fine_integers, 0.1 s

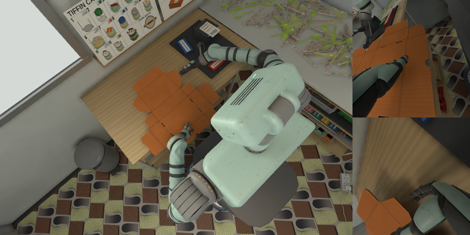R 580 -187 838, 17 98 6, 37 0 -93, 73, tips 13 -4 105, 18 82 105, 4 82 105. L 280 74 753, -6 8 -100, -57 82 10, 25, tips 46 -87 62, 22 -120 81, 4 -130 84. Base. Camera 67 208 1764, 32 -17 -93, -66 -75 -9
57966,-18709,83752,-15133,-1603,-4380,7288,1276,-352,10450,1776,8231,10514,368,8161,10514,27953,7389,75268,9296,-29671,-1435,2512,4627,-8734,6214,2230,-12027,8137,356,-12986,8428,0,0,0

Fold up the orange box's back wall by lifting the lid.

57958,-18702,83768,-15143,-1611,-4380,7274,1271,-354,10447,1772,8236,10511,339,8156,10511,27947,7426,75205,9292,-29629,-1511,2379,4638,-8728,6217,2230,-11963,8165,356,-12686,8726,-6,-8,0
